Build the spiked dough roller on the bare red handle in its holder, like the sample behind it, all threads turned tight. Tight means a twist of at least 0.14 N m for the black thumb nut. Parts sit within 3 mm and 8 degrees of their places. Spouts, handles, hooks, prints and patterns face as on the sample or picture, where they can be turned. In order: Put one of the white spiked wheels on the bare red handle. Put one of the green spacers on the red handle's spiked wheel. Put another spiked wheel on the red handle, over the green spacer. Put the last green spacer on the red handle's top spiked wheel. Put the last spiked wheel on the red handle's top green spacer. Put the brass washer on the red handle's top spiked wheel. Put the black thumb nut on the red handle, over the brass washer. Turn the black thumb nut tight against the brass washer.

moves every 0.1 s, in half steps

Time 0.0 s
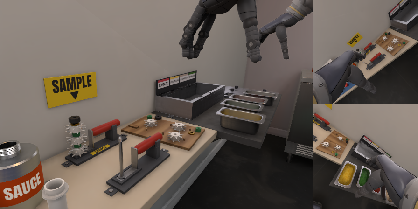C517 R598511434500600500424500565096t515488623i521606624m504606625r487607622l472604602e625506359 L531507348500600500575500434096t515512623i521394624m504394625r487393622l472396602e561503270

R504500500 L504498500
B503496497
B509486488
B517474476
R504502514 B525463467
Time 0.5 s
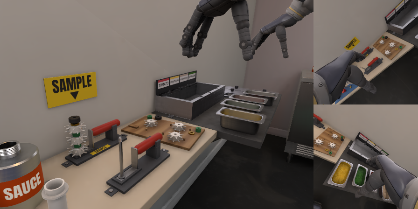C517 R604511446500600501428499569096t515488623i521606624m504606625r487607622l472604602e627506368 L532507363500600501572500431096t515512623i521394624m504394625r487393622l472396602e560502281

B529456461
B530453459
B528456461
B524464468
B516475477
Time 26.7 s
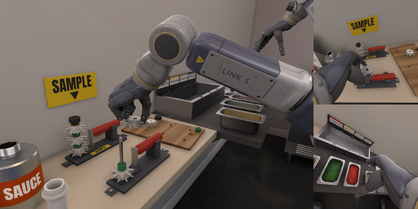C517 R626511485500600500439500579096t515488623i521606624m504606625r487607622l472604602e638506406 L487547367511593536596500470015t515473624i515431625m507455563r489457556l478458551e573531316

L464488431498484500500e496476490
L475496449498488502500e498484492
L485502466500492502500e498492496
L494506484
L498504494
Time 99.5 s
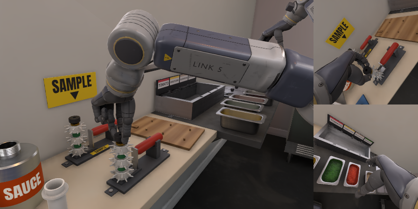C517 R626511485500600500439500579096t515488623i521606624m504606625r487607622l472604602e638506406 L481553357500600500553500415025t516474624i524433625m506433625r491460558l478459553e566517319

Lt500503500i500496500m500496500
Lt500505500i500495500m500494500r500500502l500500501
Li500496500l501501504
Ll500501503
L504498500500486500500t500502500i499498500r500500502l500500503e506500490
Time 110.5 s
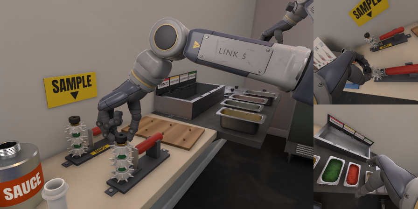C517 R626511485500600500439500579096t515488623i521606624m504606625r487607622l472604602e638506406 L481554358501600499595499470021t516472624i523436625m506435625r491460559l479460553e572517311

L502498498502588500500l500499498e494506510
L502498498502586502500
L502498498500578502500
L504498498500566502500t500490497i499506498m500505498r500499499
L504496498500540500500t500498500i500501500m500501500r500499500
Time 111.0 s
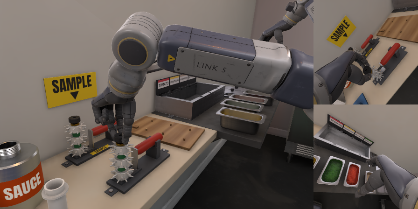C517 R626511485500600500439500579096t515488623i521606624m504606625r487607622l472604602e638506406 L481554357500600500554500416021t516472624i523436625m506435625r490459557l479459552e567517317

L504496500500516500500t500501500i500499500m500499500r500500501
L504498500t500502500i500498500m500497500r500501501
Lt500503500i500497500m500496500
Lt500505500i500493500m500495500r500500501l500500501
Lt499505500i500493500m500495500r500500504l500500503
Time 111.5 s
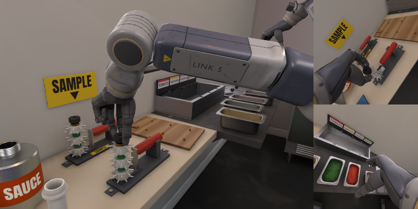C517 R626511485500600500439500579096t515488623i521606624m504606625r487607622l472604602e638506406 L481554357500600500551500414032t516477624i524430626m506430626r490459558l478459552e566516319

Lr500501504l500501503
Lm501498500r500502504l501501506
L502496498500494500500r500501503
L502496500500470500500e516504480
L504498500500446500500r500500502l500500502
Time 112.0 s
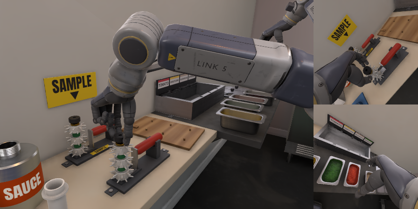C517 R626511485500600500439500579096t515488623i521606624m504606625r487607622l472604602e638506406 L481554357500600500564500423037t515479624i524427626m506427626r490461564l479461558e567517317

L506500500500426500500r500500502
L504498502500414500500e522532486
L502496504500406500500r500499501e506552516
L500498502500402500500r500499501
L500498502500400500500
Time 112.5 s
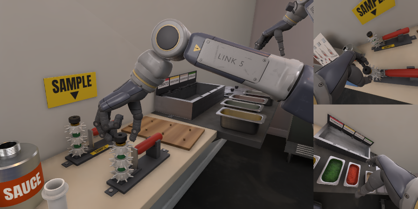C517 R626511485500600500439500579096t515488623i521606624m504606625r487607622l472604602e638506406 L481554358501600500600499495037t515479624i524427626m506427626r490460566l479461560e571525315

L502496500498398500500
L502496500498398500500
L502498500500398500500
L502500502500398500500e452464579
L502498502498402498500t500496500i500505500m500505500
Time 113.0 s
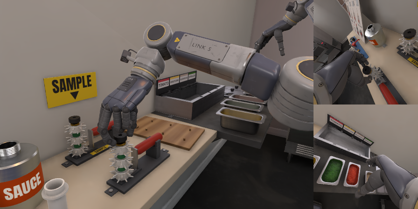C517 R626511485500600500439500579096t515488623i521606624m504606625r487607622l472604602e638506406 L480554358500600500562500578037t515479624i524427626m506427626r490460566l479461560e561520330

L504496500498418498500t500489500i500511500m500511500
L506498500500438500500t500494499i500504499m500503499r500500499
L504498498500462500500t500499500i500503500m500501500r499500500
L504498500500484500500t500498499i500503499m500504498
L504496500500506500500t501488497i499509498m499510497r500500498l500500498
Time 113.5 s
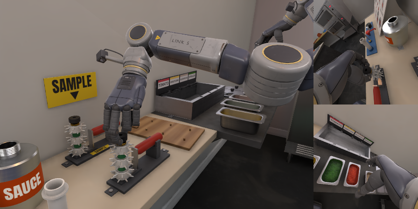C517 R626511485500600500439500579096t515488623i521606624m504606625r487607622l472604602e638506406 L480554358500600500527500596024t515473624i524435625m507433625r489460566l479461560e555515345

L504496500500524500500t502478494i498513497m499513496r501500497
L504498500500546500500t501483495i499509497m499509497l501500497e513512452
L504498500500566500500r500500497
L506498500500576500500r500500497l501499498
L506498500500580500500i499508498l501500498e534520429
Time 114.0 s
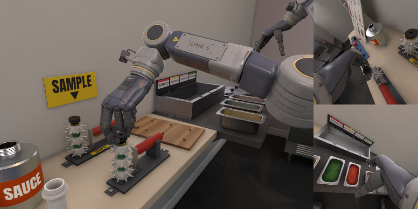C517 R626511485500600500439500579096t515488623i521606624m504606625r487607622l472604602e638506406 L481554358500600500567500574020t516471624i524436625m506435625r490460562l479460556e560520331

L504498500500582500500r500500497l500500498
L504498500500582500500
L504498498502576500500t499482494i498510497m500510496r500499497l500500498e533512453
L504496498502570500500t497480493i498512496m500511496l500499498
L504496500500564500500t496478493i498514496l500499498
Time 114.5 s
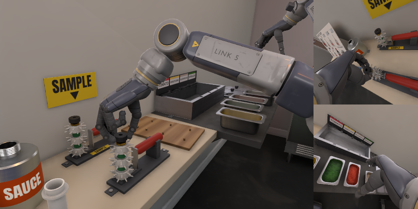C517 R626511485500600500439500579096t515488623i521606624m504606625r487607622l472604602e638505406 L481554358500600500599500511020t520471624i523435625m505436625r491459558l479460553e570523317

L504498500500558500500t495478492r499499499
L504498500500552500500t493478492r499499499l500499499
L504498500500546500500l500499499
L504498500500534502500t490478492r500499499
L506498500500524502500e500496496
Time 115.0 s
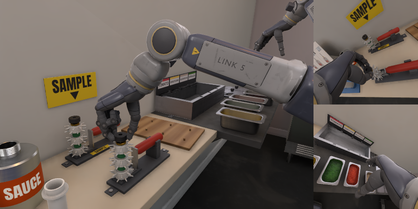C517 R626511485500600500439500579096t515488623i521606624m504606625r487607622l472604602e638506406 L480554357499600500594501466018t524470623i523434626m505438624r490458556l478458551e572525314

L506498500500514500500t486478492i499515495r500498499
Lt484479492
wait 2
Lt494490497i500508498m501504498
L506498502t501500500i500500501m500501500
Lt500502500i500499500m500498500
Lt498503500i500498500m500497500
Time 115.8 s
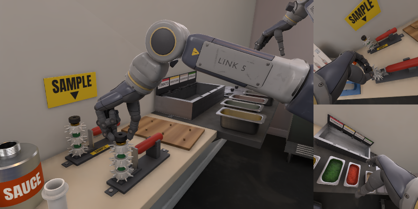C517 R626511485500600500439500579096t515488623i521606624m504606625r487607622l472604602e638506406 L481554357499600500593501463020t527470623i523432627m505438625r490457556l478458551e572524314

Lt498504500i500497499m500496500
L504498502t496508500i500493499m500491500r500501502l500501501
L504498502t494512501i500488499m501483500r500504504l500500503
Lt493511501m502482500r500501505l500501503
Lt494507501i501495500m502490500r500501503l501502506
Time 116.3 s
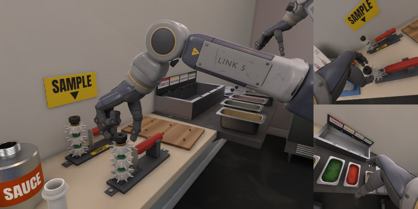C517 R626511485500600500439500579096t515488623i521606624m504606625r487607622l472604602e638506406 L481553358500600500593500462043t521481624i523422625m505424625r490459558l478459553e572524314

Lt496503500i501500500m501500500r500499505
Ll500500503
Li500501500l500500502
L504488500t499500500r500500502
L504470500
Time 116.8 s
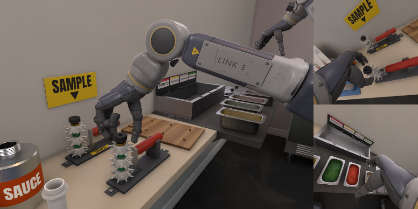C517 R626511485500600500439500579096t515488623i521606624m504606625r487607622l472604602e638506406 L481553357500600500593500462050t516485624i524420625m507420625r490459564l478461559e572524314

L506448496500502500500r500501501
L514428492500504500500r500501501
L532424481500510500500
L551432467500516500500e521478468
L561444457500520500500e531486461
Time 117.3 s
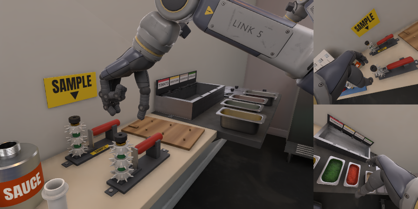C517 R626511485500600500439500579096t515488623i521606624m504606625r487607622l472604602e638506406 L485538355500600500590500457050t515485624i524420625m507420625r490460566l478461559e573517309

L565452455500522498500e533490463
L557462463500518498500e527494471
L541472473500514500500e520492480
L524484485500508500500e512498490
L512494494
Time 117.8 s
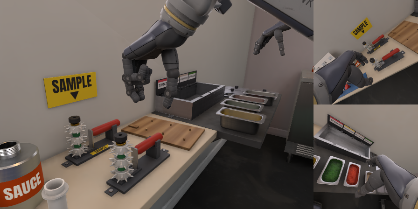C517 R626511485500600500439500579096t515488623i521606624m504606625r487607622l472604602e638505406 L499527345499600499582500443050t515485624i524420625m507420625r490460566l478461559e580516302

L504498498
hold
hold
hold
hold
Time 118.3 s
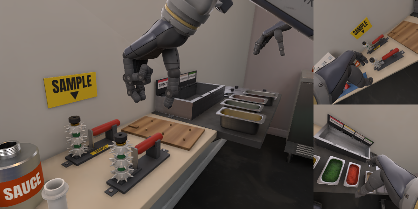C517 R626511485500600500439500579096t515488623i521606624m504606625r487607622l472604602e638506406 L499527345500600499582500443050t515485624i524420625m507420625r490460566l478461559e580516302

hold
hold
hold
hold
hold
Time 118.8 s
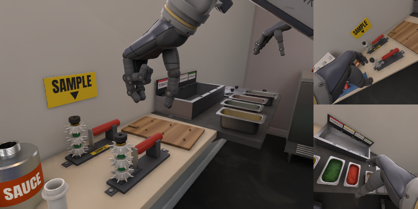C517 R626511485500600500439500579096t515488623i521606624m504606625r487607622l472604602e638506406 L499527345500600499582500443050t515485624i524420625m507420625r490460566l478461559e580516302

done
